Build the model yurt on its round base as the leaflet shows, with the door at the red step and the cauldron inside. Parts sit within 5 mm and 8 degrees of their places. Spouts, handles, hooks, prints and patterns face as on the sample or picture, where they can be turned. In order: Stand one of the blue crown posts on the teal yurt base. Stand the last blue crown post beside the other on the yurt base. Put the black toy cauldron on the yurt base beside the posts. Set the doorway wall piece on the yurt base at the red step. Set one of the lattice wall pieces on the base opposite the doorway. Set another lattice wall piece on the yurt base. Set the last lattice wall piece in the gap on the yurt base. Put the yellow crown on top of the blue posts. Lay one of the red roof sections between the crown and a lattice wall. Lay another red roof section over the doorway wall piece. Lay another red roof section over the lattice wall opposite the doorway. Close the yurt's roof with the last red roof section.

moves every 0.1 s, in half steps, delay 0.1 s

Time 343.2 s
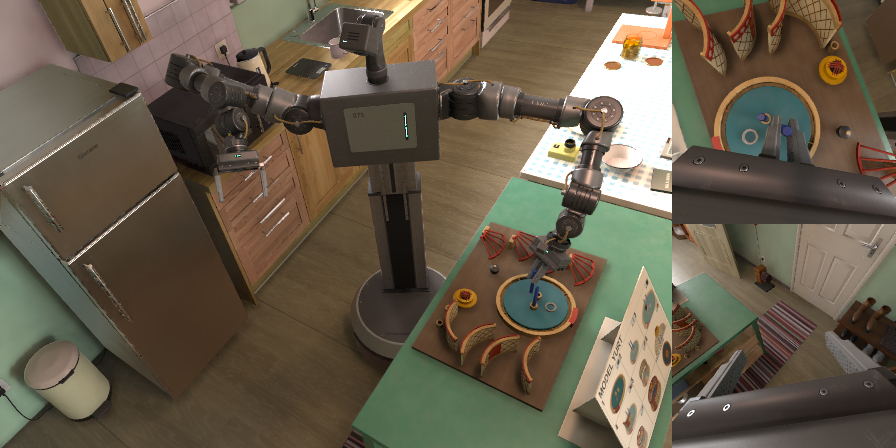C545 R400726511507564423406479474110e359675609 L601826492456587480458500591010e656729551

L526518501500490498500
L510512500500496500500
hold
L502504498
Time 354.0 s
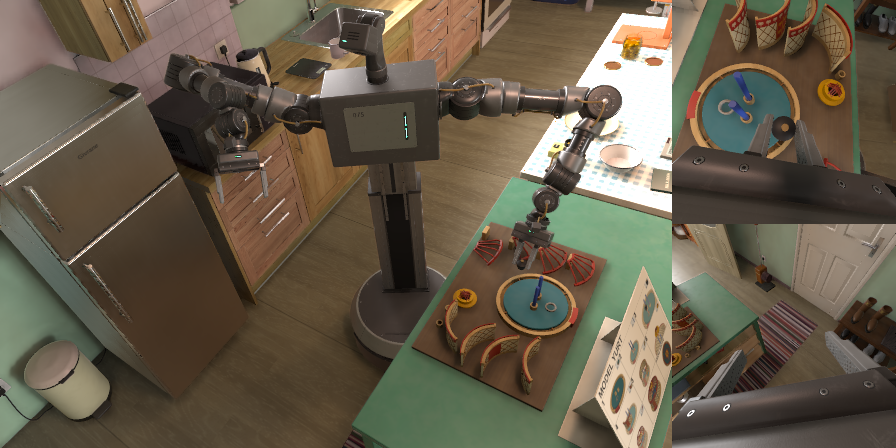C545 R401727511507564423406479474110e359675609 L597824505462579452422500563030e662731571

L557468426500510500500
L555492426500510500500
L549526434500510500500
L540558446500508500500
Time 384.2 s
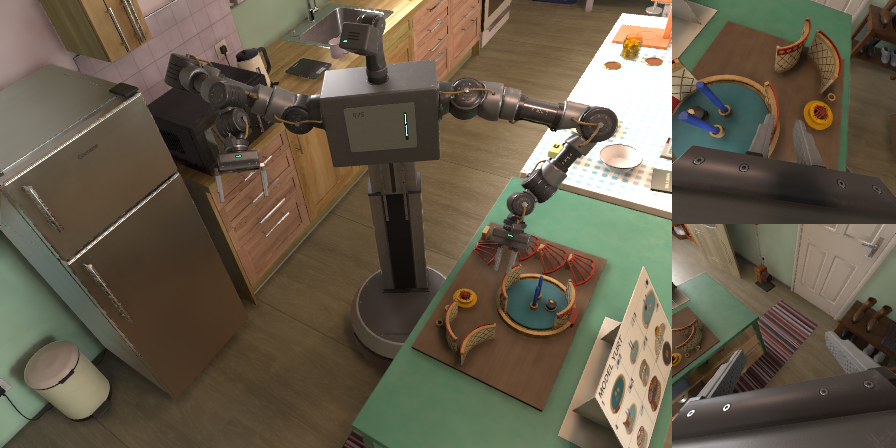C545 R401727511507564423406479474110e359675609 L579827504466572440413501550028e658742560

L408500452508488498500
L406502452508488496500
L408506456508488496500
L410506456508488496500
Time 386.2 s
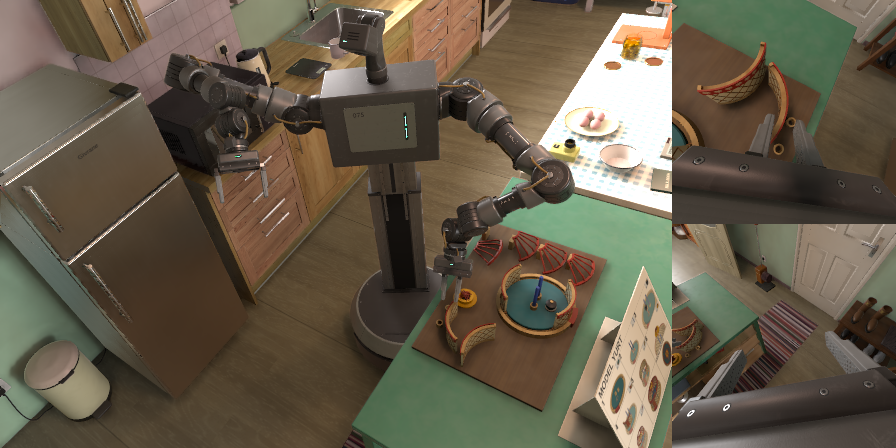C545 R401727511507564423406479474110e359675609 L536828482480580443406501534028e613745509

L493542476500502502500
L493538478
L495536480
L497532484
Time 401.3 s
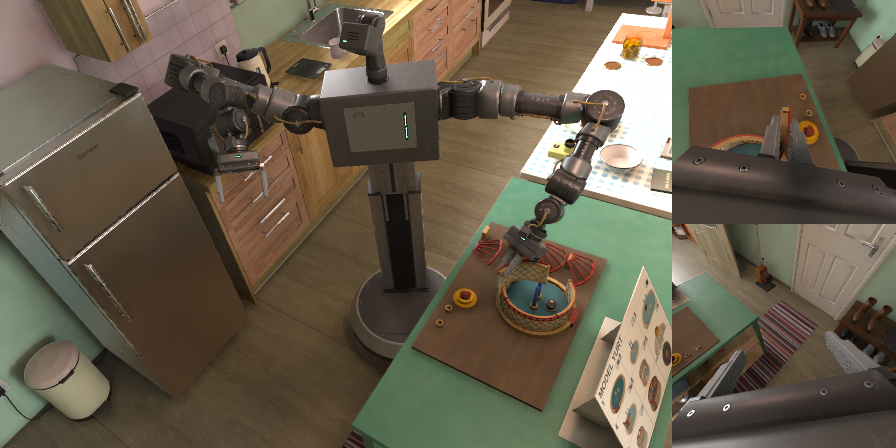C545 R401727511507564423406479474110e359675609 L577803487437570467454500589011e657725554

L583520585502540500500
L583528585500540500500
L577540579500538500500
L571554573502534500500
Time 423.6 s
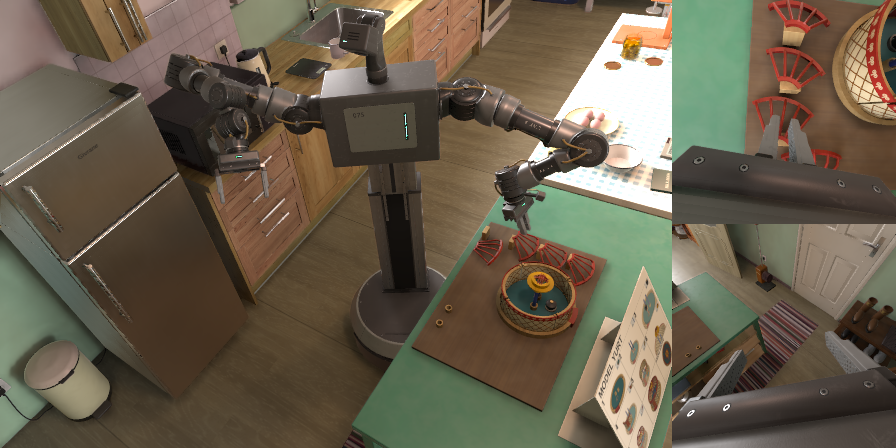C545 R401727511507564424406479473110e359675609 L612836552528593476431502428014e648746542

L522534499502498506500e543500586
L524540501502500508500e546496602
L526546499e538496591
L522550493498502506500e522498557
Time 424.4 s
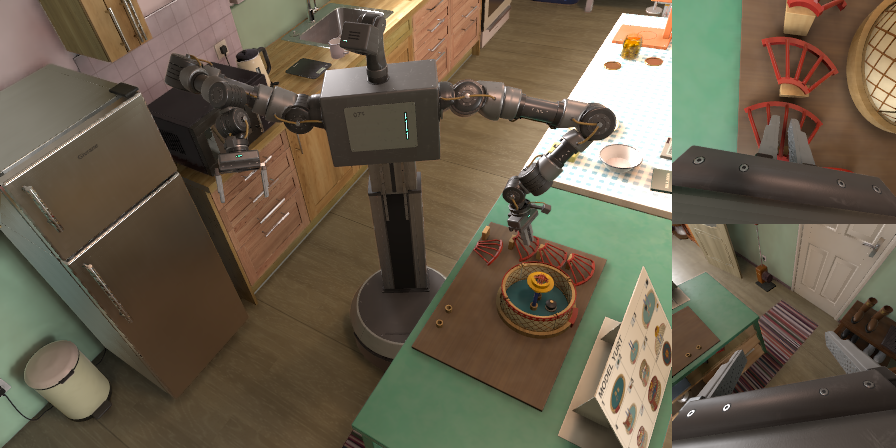C545 R401727511507564423406479473110e358675609 L616848550523594477431499428014e660743568

L512546490
L512550488500500506486
hold
R524498489 L518516499500500502500
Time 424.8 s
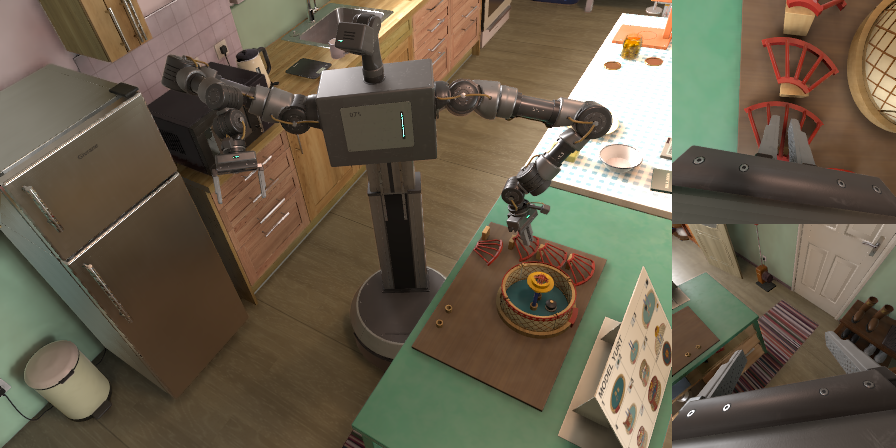C545 R399728512508564423406480473110e359675608 L616848550525594477431501428012e660744568

L516518501500500502507
hold
R506498494500500500500
hold
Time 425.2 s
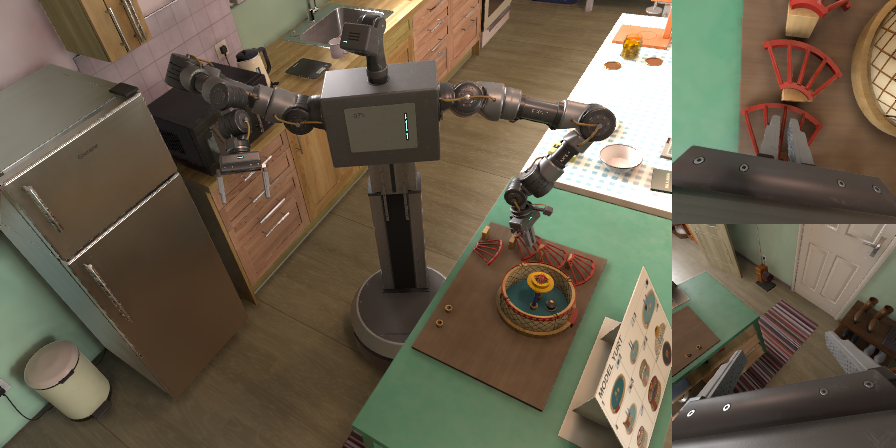C545 R402727511507564424406479473110e359675608 L618849549524594478431501428015e660744568

L500500506500500500485
R498502498 L502500504
L504498500
L508488502
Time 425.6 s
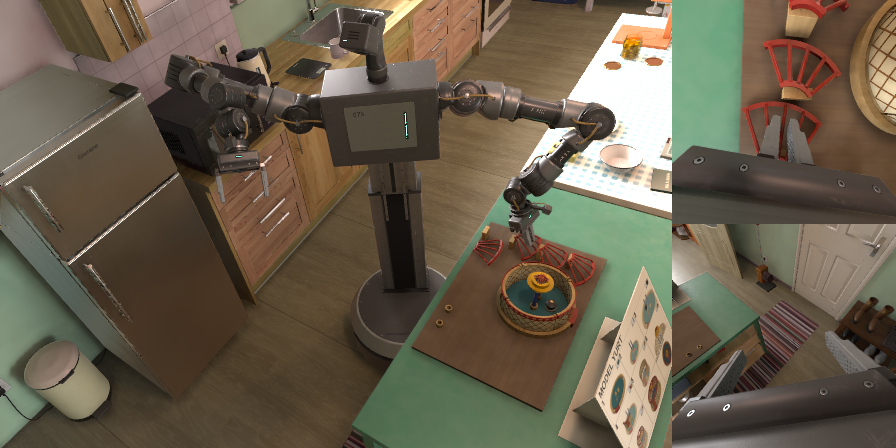C545 R401727512508564423406479473110e358676609 L617848550524594477431501428006e660744568

L512474504
L514456505
L512444500500504500500
R502500500 L509442482500510500500
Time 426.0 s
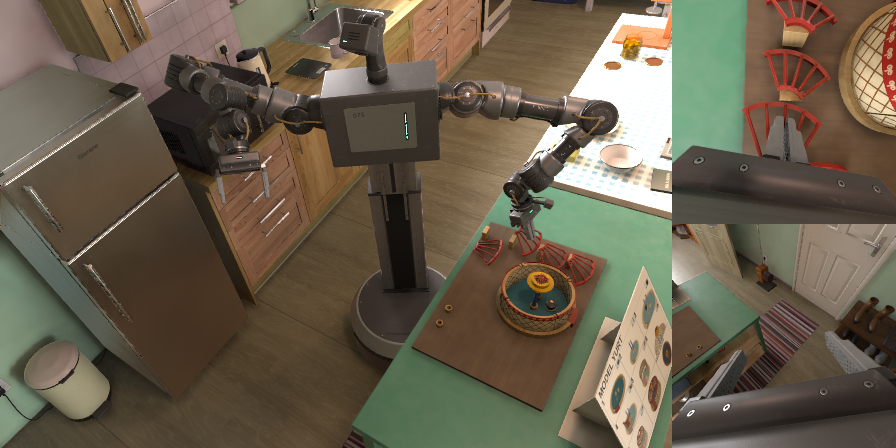C545 R402727511508564424406479473110e359675608 L617839549524594477430500428004e661740569

L509448468502516498500e486494449
L507466464502518498500e486488443
L505484466502516500500e484480439
L505492470500514502500e482472443
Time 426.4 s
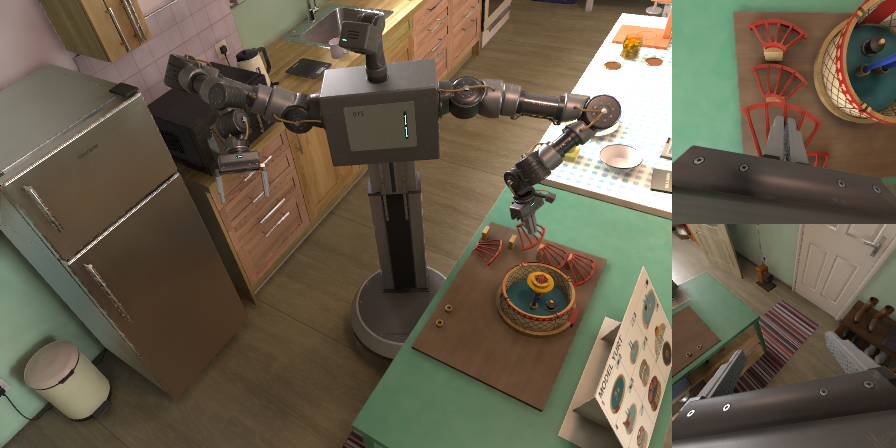C545 R401728511508564424406479473110e358675608 L615828543522594475423501436004e660735565

L505490472500516502500e484470445
L500484460500520502500e484476449
L494474442500530502500e484480455
L487468428502536502500e484480455
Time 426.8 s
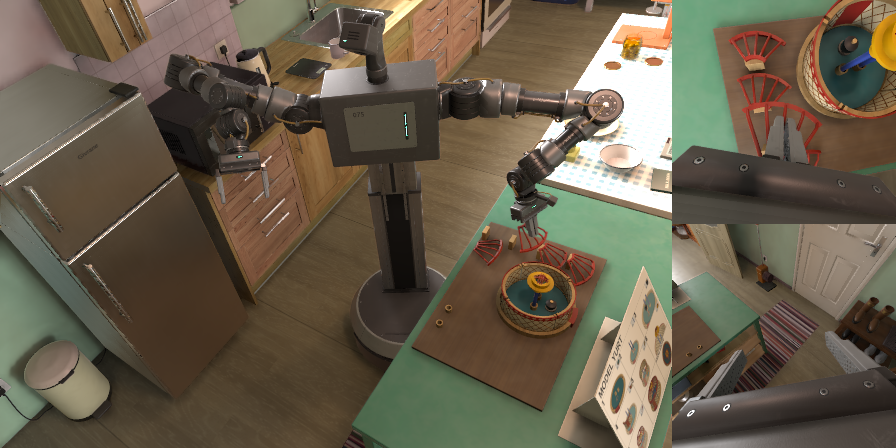C545 R402727511508564424406479473110e359675608 L613823535517595472415500447004e660729562

L483464423502538500500e482482449
L481462421500538500500e478476447
L479464425500538502500
L481464425500538502500
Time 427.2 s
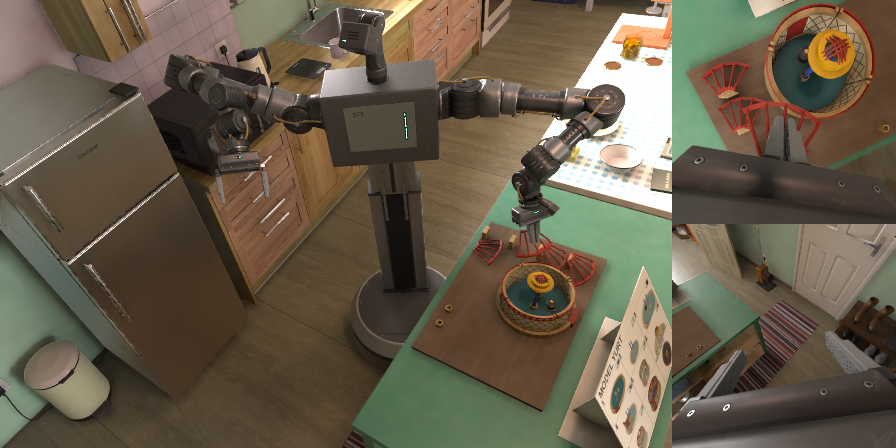C545 R401728511508564424406479473110e358675608 L608815520509595469404500472004e659725559

L481462425500538500500
L481466425500538500500
L481472425500538500500
L481482423500538500500
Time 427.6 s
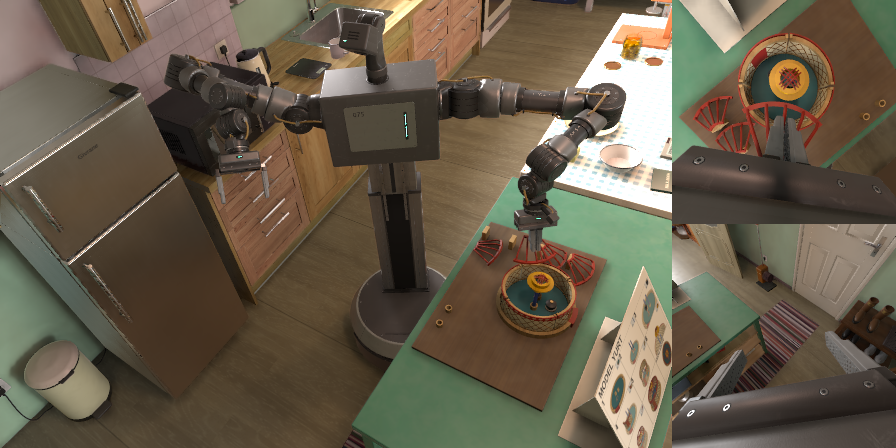C545 R401728511508564424406479473110e358675608 L604806505501595468400500499004e658722555

L481494425502538500500
L481510425502538500500e465488433
L481524425500538500500e463492433
L481538427500538500500e459496432
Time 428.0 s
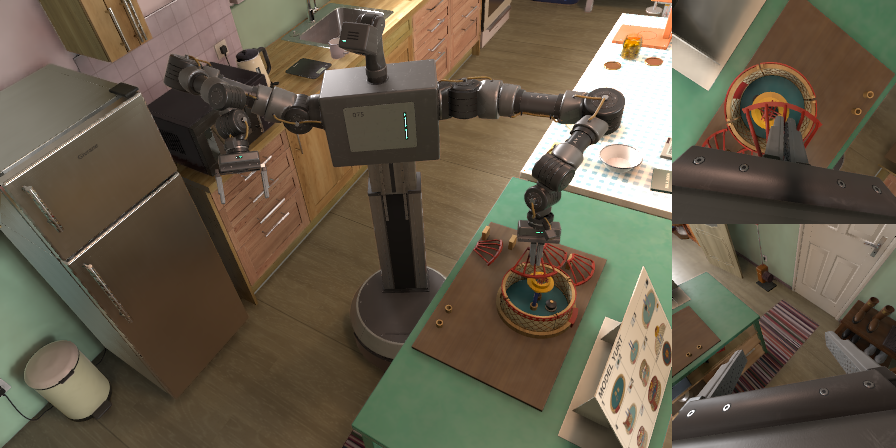C545 R401728511508564424406479473110e358675608 L599805490493595470403501526004e654720547

L481550429500536500500e457508432
L486556439500532500500
L488556450500524500500
L493548468500516500500
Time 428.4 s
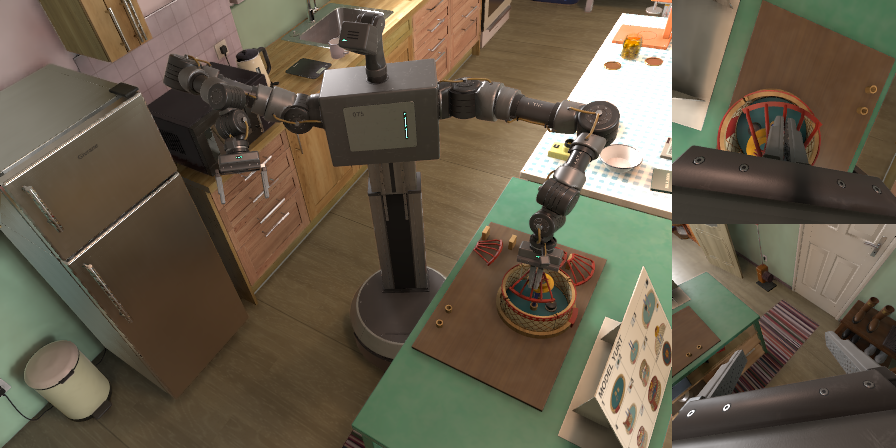C545 R401728511508564424406479473110e358675608 L595815476486595474413501549004e647722536

L497532484
L502518496
L502510500
hold
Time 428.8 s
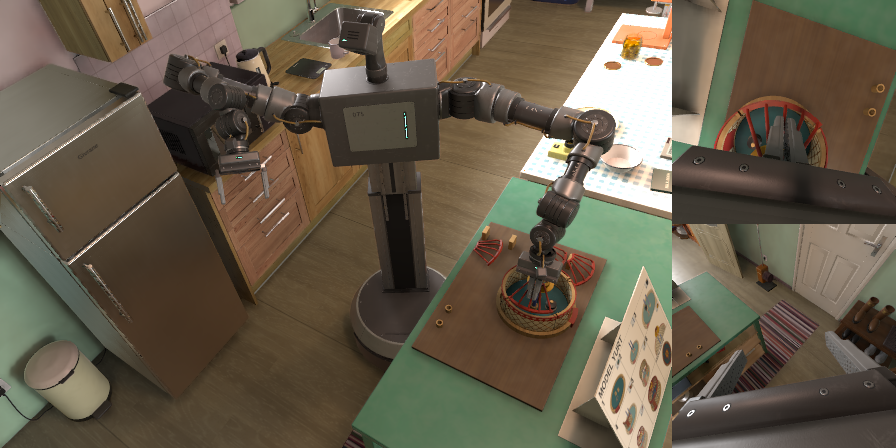C545 R401728511508564424406479473110e358675608 L594820473485595474415501553004e644726532

L504506498
hold
hold
hold
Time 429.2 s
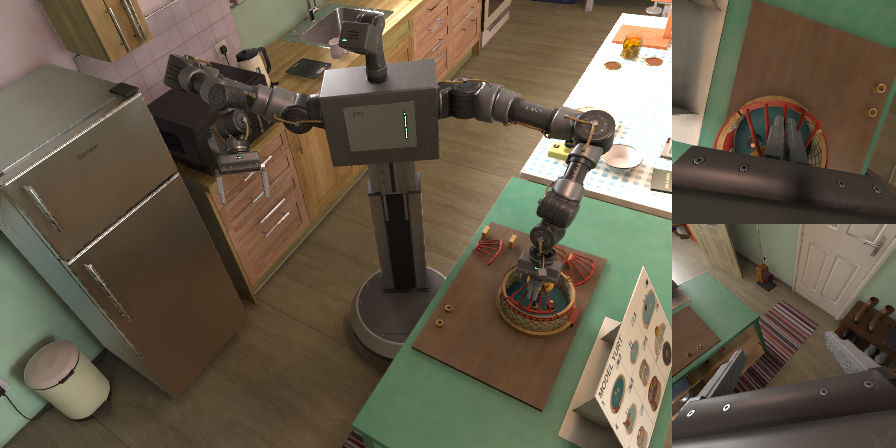C545 R401728511508564424406479473110e358675608 L594820473485595474415501553004e644726532

hold
L504504498500502502500
L506506498
L508510498
L508512498498500500500
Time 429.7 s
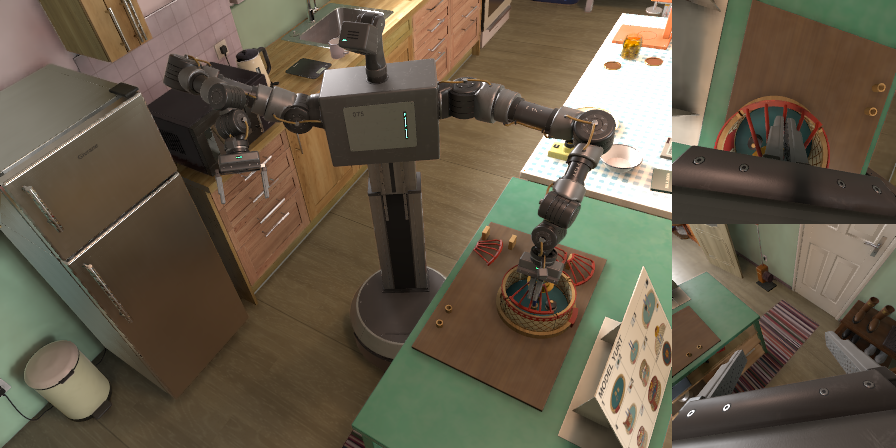C545 R401728511508564424406479473110e358675608 L595821473484595474416500554004e644726532

L506514498
L504514498
L502514500
L502514500
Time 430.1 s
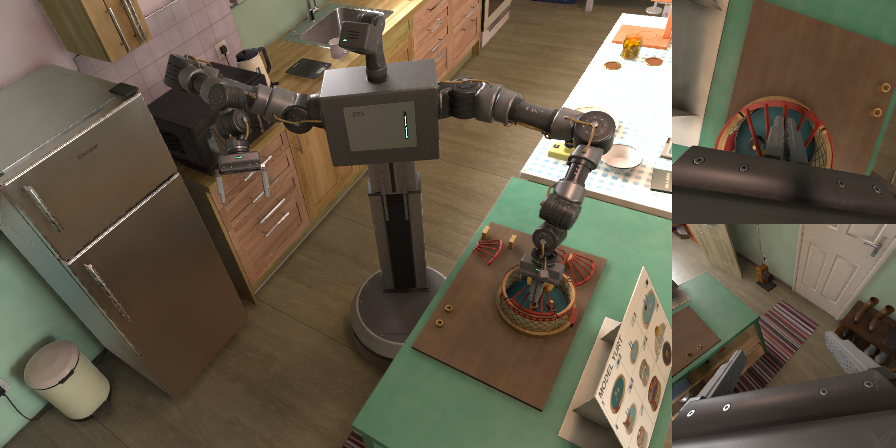C545 R401728511508564424406479473110e358675608 L596823473484595473416501554004e644727532

L502514500
L502512500
L502512500
L502514500
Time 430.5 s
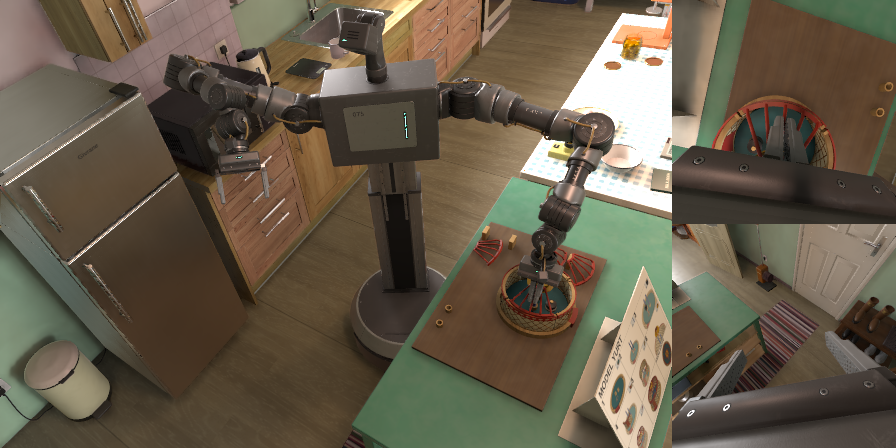C545 R401728511508564424406479473110e358675608 L596825473484595473416501554004e644728532

L502514500
hold
R506502498500500500500 L504504498
hold
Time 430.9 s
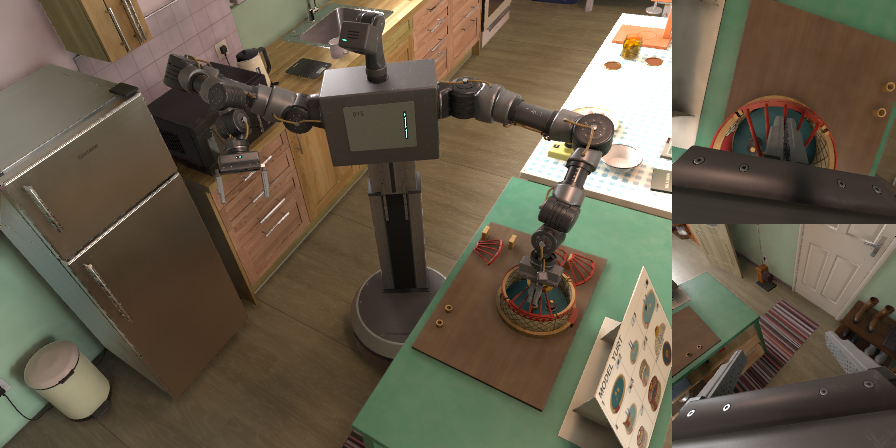C545 R401728511508564424406479473110e358675608 L595826473484595473416501554004e644729532

L502504498
hold
hold
hold
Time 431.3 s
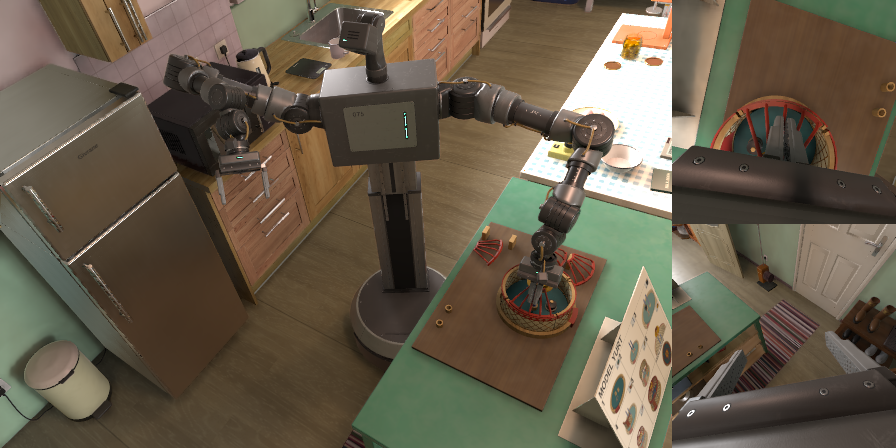C545 R402728511508564424406480473110e358675608 L595826473484595473416501554004e644729532

hold
L502504498500500500510
L502504498500500500507
hold
hold
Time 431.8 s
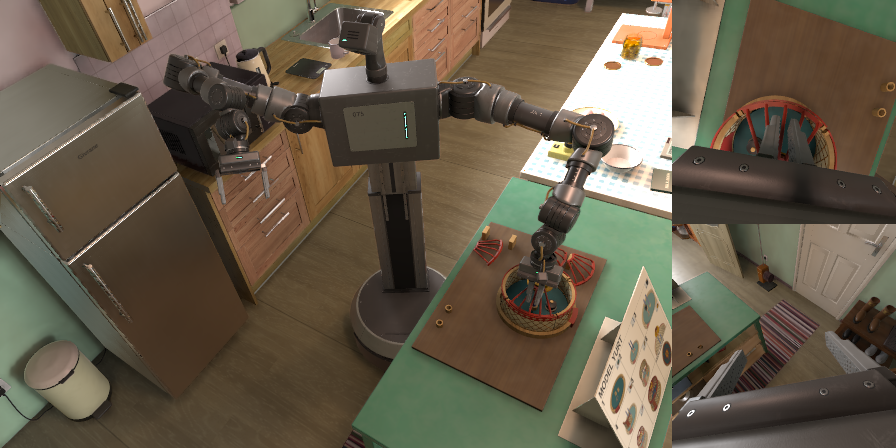C545 R402728511508564424406480473110e358675608 L595826473484595473416501554014e644729532

L504500500
L504494502
L506484504
L506474506
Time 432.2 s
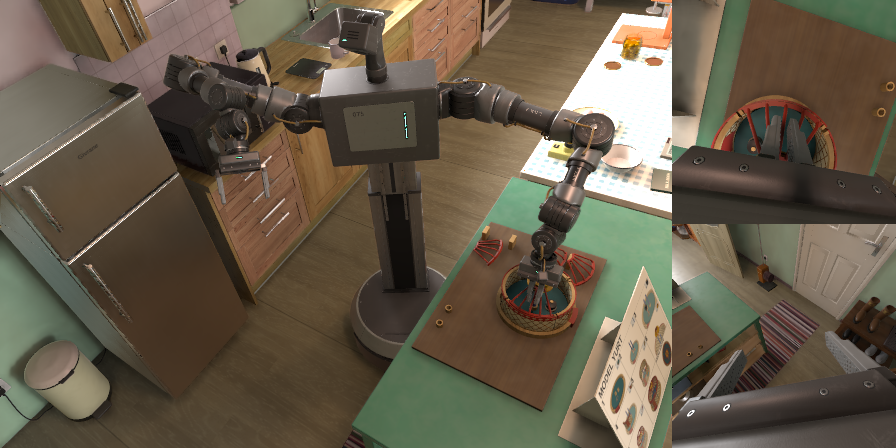C545 R402728511508564424406480473110e358675608 L596825473484595473416501554011e644728532

L506472506
L506478504
L506486506502498502503
L508490510502494502500
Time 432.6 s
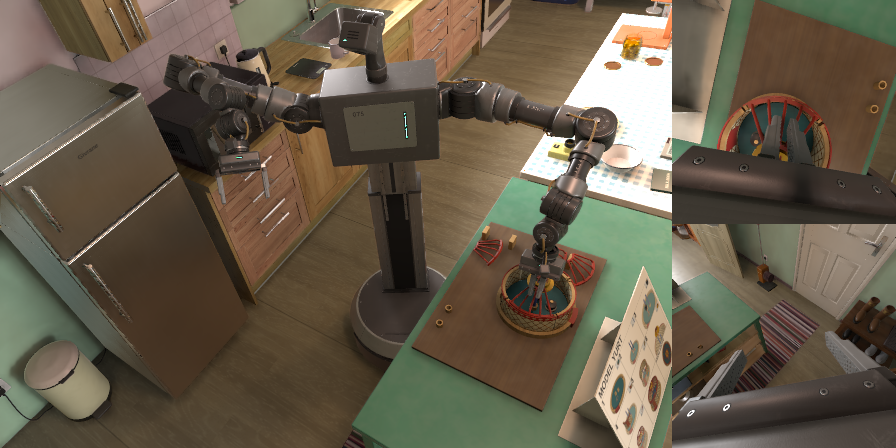C545 R402728511508564424406480473110e358675608 L596819475484595473416501554011e646726535

L515486519500486500500
L523480533500478500500
L530476547500470500500
L534480557498466502500
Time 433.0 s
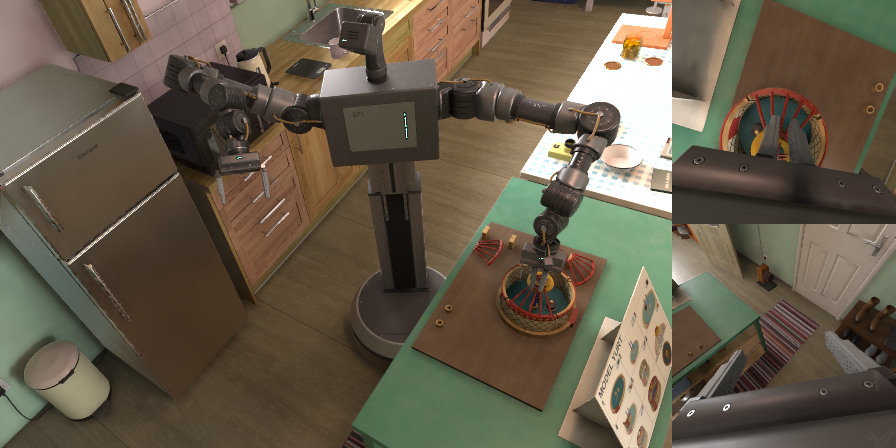C545 R401728511508564424406480473110e358675608 L599815479486595472411501546014e649724539

L536492561498464502500
L538506561500462502500
L538518561500462500500
L538528561500462500500
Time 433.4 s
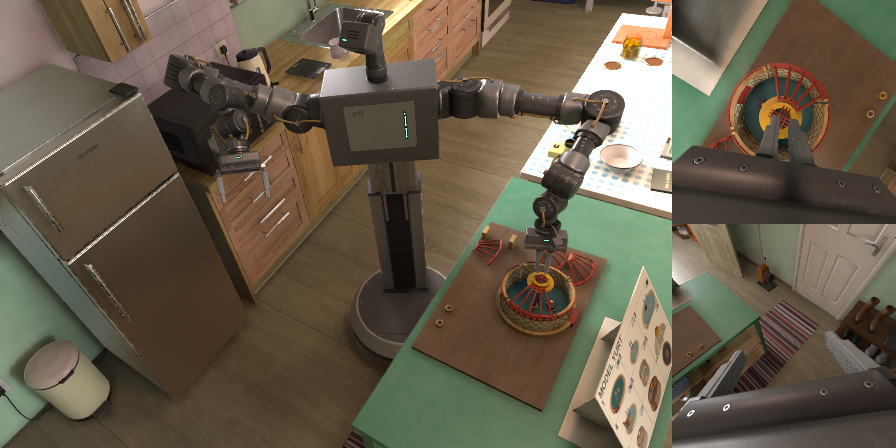C545 R402728511508564424406480473110e358675608 L606812491493595468402500521014e656724551

L536534561500462500500
L537538563498462500500
L539542565498462500500
L541544564500462500500
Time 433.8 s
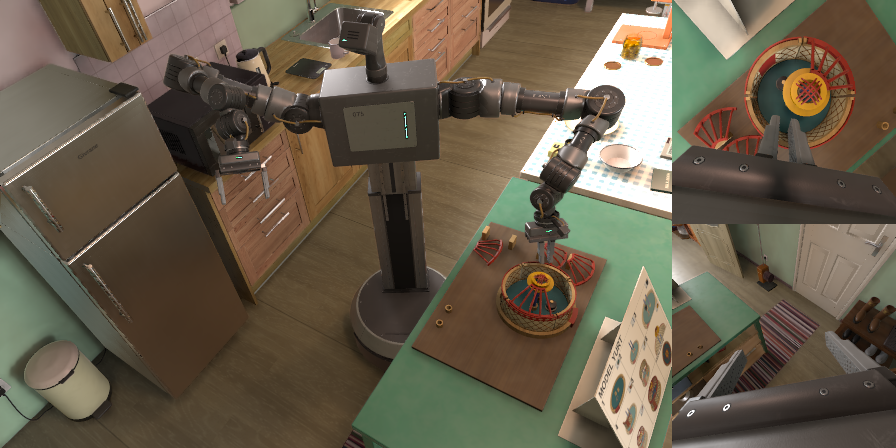C545 R401728511508564424406480473110e358675608 L613818504502594467400500494014e660726560

L541544564500462502500
L539544563500464500500
L539544565498464500500
L539544565498462500500
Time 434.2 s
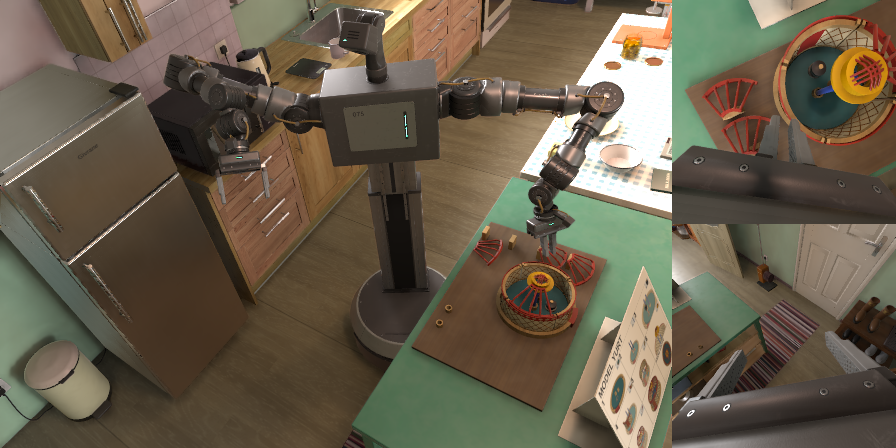C545 R402728511508564424406480473110e358675608 L621825517511594468405500468014e662728568

L539542565500462500500
L534538557500468500500
L530532545500474500500
L521524531500482500500
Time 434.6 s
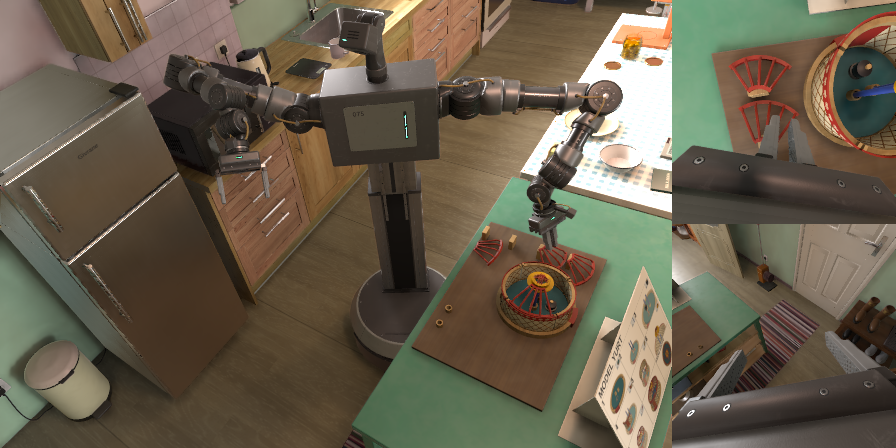C545 R402728511508564424406480473110e358675608 L627833530520593470417500445014e663729574

L513516518500490500500
L506512508
hold
L504508502
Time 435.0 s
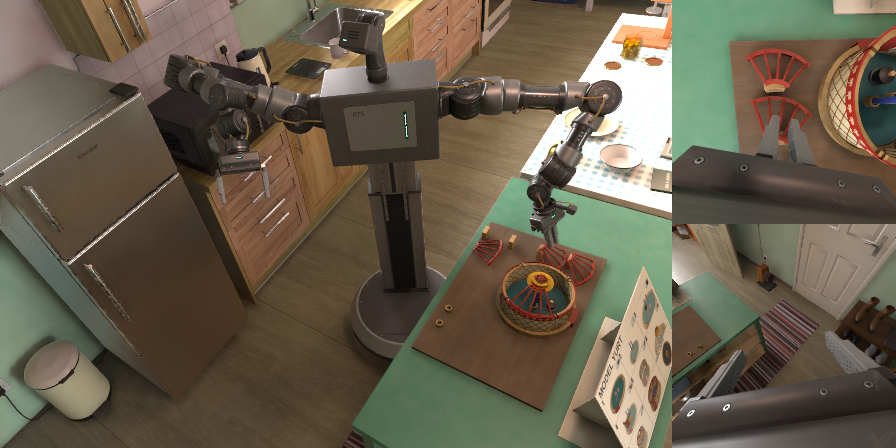C545 R402728511508564424406480473110e358675608 L630835534522593472422500438014e663729575

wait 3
L504506502
hold
hold
L506514500
L508524498
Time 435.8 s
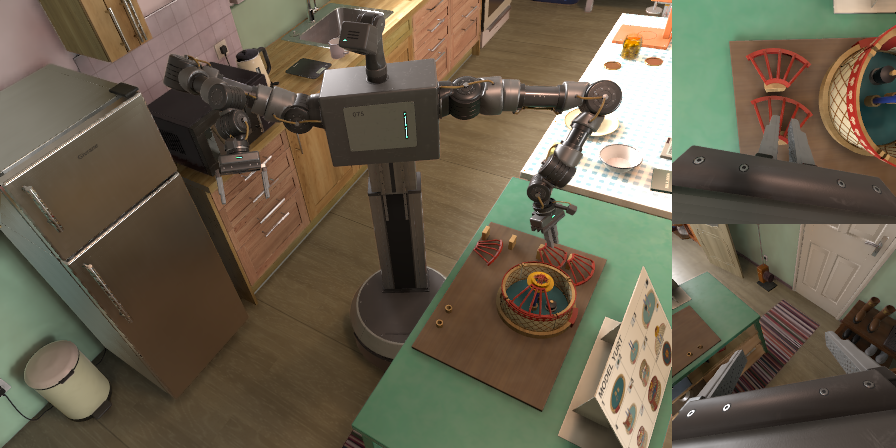C545 R402728511508564424406480473110e358675608 L630835534522593472422500438014e663729575

L510538496
L512548490
L514556487
L514558487
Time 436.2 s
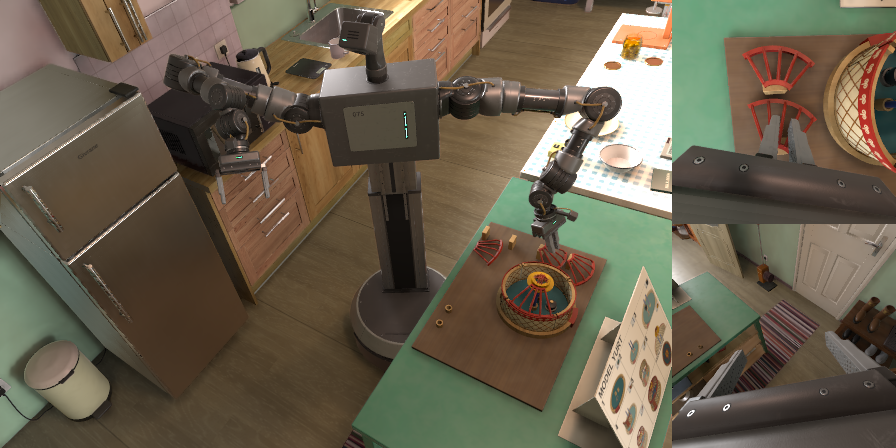C545 R402728511508564424406480473110e358675608 L631842532522593472422500438014e662731572

L512552490
L510542492
L508530496
L506520498
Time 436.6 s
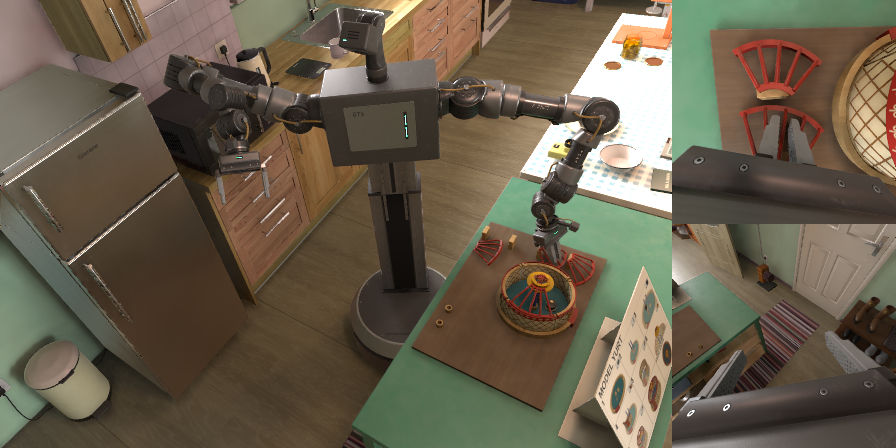C545 R402728511508564424406480473110e358675608 L633851530522593472422500438014e660736565

hold
hold
hold
L502504498500498502486
hold
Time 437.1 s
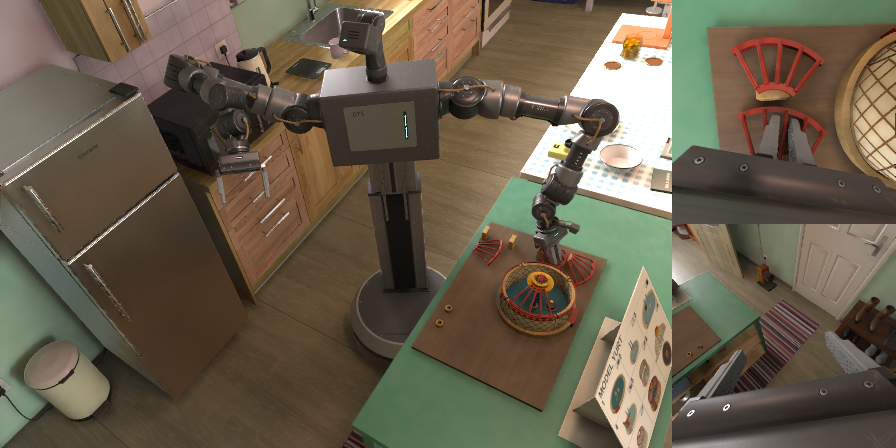C545 R402728511508564424406480473110e358675608 L633853530522593472422500438014e660737564

L504506500500500500500
hold
L504500502
L504490500
